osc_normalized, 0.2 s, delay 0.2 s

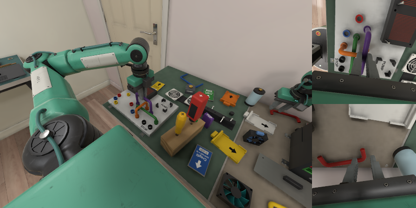R 817 -127 41, 25 6 -97, -25 97 0, 28. L 371 379 111, -1 1 -100, 100 3 -1, 10. Base. Camera 114 56 474, 51 48 -71, 68 -73 0

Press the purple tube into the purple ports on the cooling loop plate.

[0.000, 0.000, 0.000, 0.000, 0.000, 0.000, 0.49, 0.003, 0.001, -0.029, 0.000, 0.000, 0.000, 1.00, 0.000, 0.000, 0.000]
